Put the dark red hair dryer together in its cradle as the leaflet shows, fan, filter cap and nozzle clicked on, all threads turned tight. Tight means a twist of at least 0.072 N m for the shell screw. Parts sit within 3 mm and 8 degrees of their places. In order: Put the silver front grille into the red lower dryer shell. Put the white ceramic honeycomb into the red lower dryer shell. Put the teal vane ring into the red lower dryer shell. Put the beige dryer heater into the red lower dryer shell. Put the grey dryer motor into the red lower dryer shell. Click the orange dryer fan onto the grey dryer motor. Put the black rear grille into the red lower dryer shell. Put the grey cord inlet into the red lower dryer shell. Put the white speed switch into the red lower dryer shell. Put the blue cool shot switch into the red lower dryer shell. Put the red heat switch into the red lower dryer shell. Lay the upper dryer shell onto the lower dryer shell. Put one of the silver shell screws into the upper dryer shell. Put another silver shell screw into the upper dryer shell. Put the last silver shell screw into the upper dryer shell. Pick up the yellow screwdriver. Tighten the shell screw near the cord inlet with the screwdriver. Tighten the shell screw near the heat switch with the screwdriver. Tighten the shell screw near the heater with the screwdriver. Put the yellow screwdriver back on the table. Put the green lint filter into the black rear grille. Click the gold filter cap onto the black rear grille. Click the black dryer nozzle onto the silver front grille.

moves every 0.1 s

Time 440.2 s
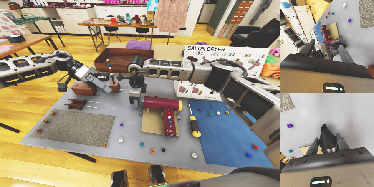C547 R496604332499600500511500599056e566546313 L469572318580550468471580552078e388532274 E492547

R507506501
hold
hold
hold
R500500500500500502500
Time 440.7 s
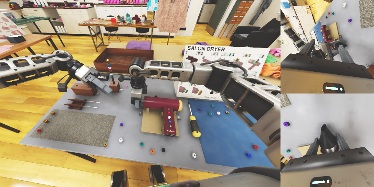C547 R496605332500600500512500599056e566546313 L469572318580550468471580552078e388532274 E492547

R500499500501500504500
R500499500501500508500
R500499500501500510500
R502499501501500508500
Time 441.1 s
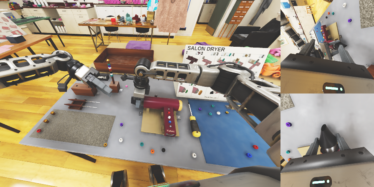C547 R497604332488599501512500599056e572548312 L469572318580550468471580552078e388532274 E492547

R503500500501500505500
R503501500501500503500
R502502500500500501500
R502502500499500498500
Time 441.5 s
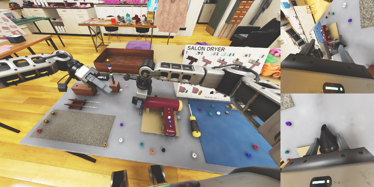C547 R498605332485599502511500599056e575548311 L469572318580550468471580552078e388532274 E492547

R502502499499500495500
R503502500499500492500
R503502500499500490500
R503502500499500492500
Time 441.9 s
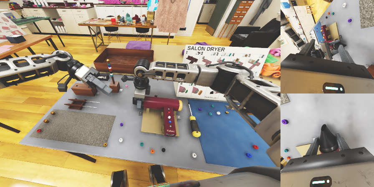C547 R499605332497600500511500599056e571547312 L469572318580550468471580552078e388532274 E492547

R503501500500500495500
R503500500500500497500
hold
R502500500
hold
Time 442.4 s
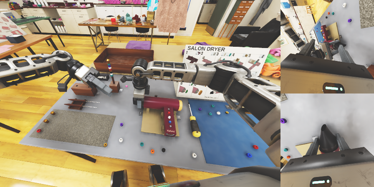C547 R499605332500600500511500599056e569546313 L469572318580550468471580552078e388532274 E492547

hold
R503499500
R504498500
R507498499
R510499499
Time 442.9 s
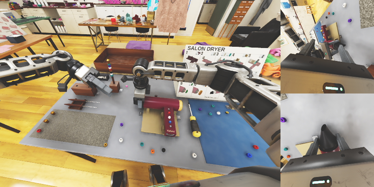C547 R500605332500600500511500599056e570546312 L469572318580550468471580552078e388532274 E492547

R513500498
R515501497
R514501497 L501500499
R514502497
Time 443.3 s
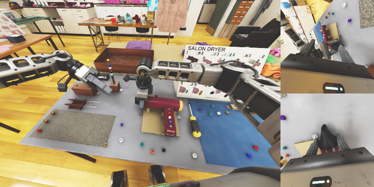C547 R502604332497600501511499599056e574546311 L469572317580550468471580552078e389532274 E492547

R514502497 L502500499
R514502498
hold
L502499500
hold
